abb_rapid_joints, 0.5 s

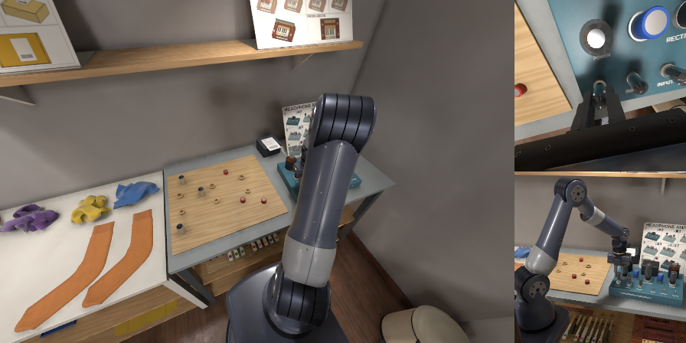R joints 36 38 88 0 54 -35, 427 -269 955, 0 0 -100, -2 -100 0, 19. Torso joints 540. Base. Camera 16 122 1567, 65 -26 -72, -37 -93 0
MoveAbsJ [36.3,37.9,88.2,-0.1,53.8,-34.9], vmax, fine, tool0;
g_MoveTo 18.8;
Set_torso [539.6];
Set_base [0.0,0.0,0.0];

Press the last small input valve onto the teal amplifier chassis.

MoveAbsJ [36.3,39.1,88.4,-0.1,52.3,-34.9], vmax, fine, tool0;
g_MoveTo 8.8;
Set_base [0.0,-0.1,0.0];
